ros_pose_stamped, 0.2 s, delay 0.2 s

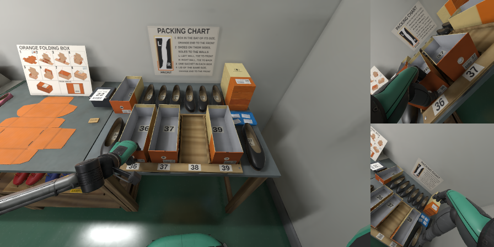R 479 -132 614, 0 0 -100, 100 0 0, 96, tips 15 -12 123, 21 106 124, 4 106 125, -13 107 122, -28 104 102. L 429 164 43, 26 -1 -97, -92 30 -25, 2, tips 16 -37 124, 21 -55 126, 5 -52 125, -13 -49 122, -27 -51 109. Base. Head -5 41. Camera 121 -7 540, 70 -6 -71, -8 -100 1
right_pose: {position: {x: 0.4787, y: -0.1318, z: 0.6137}, orientation: {x: -0.707, y: -0.707, z: 0.001, w: 0.001}}
right_gripper: {position: 0.0960}
right_thumb: {thumb_x: 0.0149, thumb_y: -0.0120, thumb_z: 0.1231}
right_index: {index_x: 0.0211, index_y: 0.1057, index_z: 0.1242}
right_middle: {middle_x: 0.0039, middle_y: 0.1063, middle_z: 0.1253}
right_ring: {ring_x: -0.0126, ring_y: 0.1067, ring_z: 0.1216}
right_little: {little_x: -0.0282, little_y: 0.1044, little_z: 0.1022}
left_pose: {position: {x: 0.4287, y: 0.1644, z: 0.0432}, orientation: {x: -0.588, y: 0.799, z: -0.081, w: 0.100}}
left_gripper: {position: 0.0022}
left_thumb: {thumb_x: 0.0156, thumb_y: -0.0365, thumb_z: 0.1239}
left_index: {index_x: 0.0211, index_y: -0.0552, index_z: 0.1257}
left_middle: {middle_x: 0.0050, middle_y: -0.0522, middle_z: 0.1252}
left_ring: {ring_x: -0.0125, ring_y: -0.0494, ring_z: 0.1220}
left_little: {little_x: -0.0269, little_y: -0.0511, little_z: 0.1090}
base: {forward: 0.0000, left: 0.0000, turn_left: 0.000}
head: {pan: -0.080, tilt: 0.711}

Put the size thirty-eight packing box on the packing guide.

right_pose: {position: {x: 0.4788, y: -0.1318, z: 0.6137}, orientation: {x: -0.707, y: -0.707, z: 0.001, w: 0.001}}
left_pose: {position: {x: 0.4298, y: 0.1647, z: 0.0859}, orientation: {x: -0.588, y: 0.799, z: -0.081, w: 0.101}}
left_gripper: {position: 0.0261}
left_thumb: {thumb_x: 0.0156, thumb_y: -0.0255, thumb_z: 0.1249}
left_index: {index_x: 0.0211, index_y: -0.0675, index_z: 0.1257}
left_middle: {middle_x: 0.0039, middle_y: -0.0676, middle_z: 0.1251}
left_ring: {ring_x: -0.0126, ring_y: -0.0684, ring_z: 0.1221}
left_little: {little_x: -0.0279, little_y: -0.0665, little_z: 0.1090}
